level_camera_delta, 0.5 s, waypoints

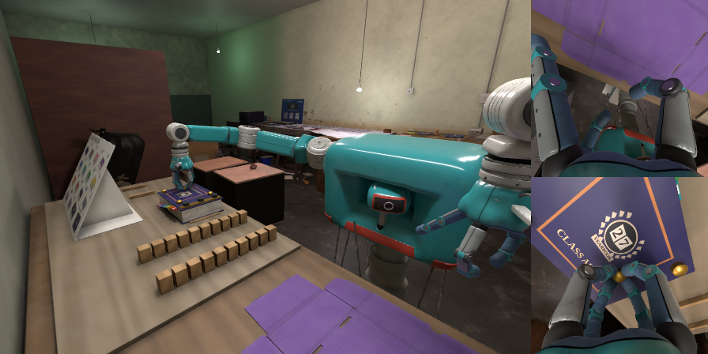R -322 334 938, 1 100 0, -83 1 56, 13, tips 0 -13 122, 13 0 122, 0 13 123, -13 0 123. L 295 230 293, 0 100 0, -93 0 -37, 36, tips 0 25 111, 95 0 110, 0 -25 111, -96 0 109. Base. Camera 410, 0 30 95, 100 1 0

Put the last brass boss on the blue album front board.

R501480502500500500487t500508496i488500494m500487493r513500493 L500500500t500500500i501500499m500500500r500500500 B500500500
